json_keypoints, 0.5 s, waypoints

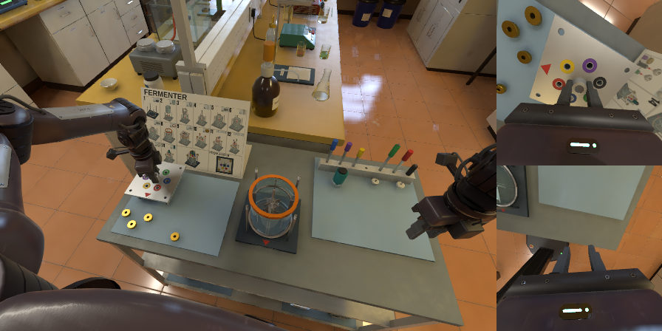R 432 -278 272, 0 0 -100, 36 -93 0, 34. L 500 488 80, -1 0 -100, 89 46 0, 26. Base. Camera 131 25 750, 60 18 -78, 29 -96 0
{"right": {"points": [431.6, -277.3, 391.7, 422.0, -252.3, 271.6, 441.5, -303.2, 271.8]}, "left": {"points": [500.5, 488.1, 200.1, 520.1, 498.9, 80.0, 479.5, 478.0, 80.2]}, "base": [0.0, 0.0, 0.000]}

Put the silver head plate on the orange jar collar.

{"right": {"points": [430.1, -278.0, 392.1, 420.8, -252.8, 272.1, 440.2, -303.7, 272.2]}, "left": {"points": [498.1, 422.5, 312.2, 506.8, 427.2, 192.2, 489.0, 418.1, 192.3]}}
